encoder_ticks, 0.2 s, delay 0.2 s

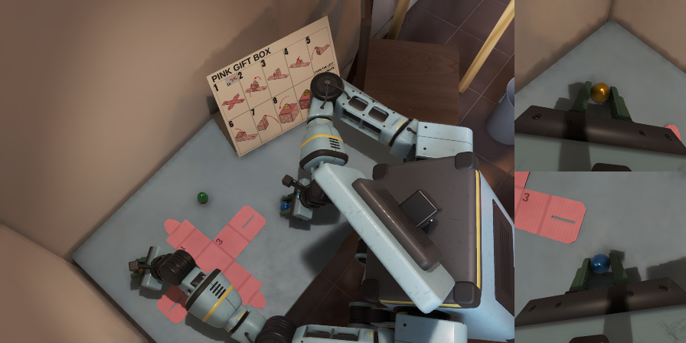R joints 125 33 -90 136 -122 97 102, 452 -103 23, 52 -1 -85, -1 -100 0, 33. L joints 109 10 -54 48 -148 60 32, 842 161 24, 72 -1 -69, -1 -100 0, 33. Torso joints 254. Base. Camera 401 377 1321, 11 -41 -91, -98 -19 -4
3467,2422,1019,3597,656,3154,3203,33,3287,2165,1434,2592,364,2730,2414,33,254,0,0,2048

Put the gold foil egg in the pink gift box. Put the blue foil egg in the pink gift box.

3482,2421,1039,3598,685,3164,3199,29,3298,2194,1439,2677,378,2794,2423,29,254,0,0,2048
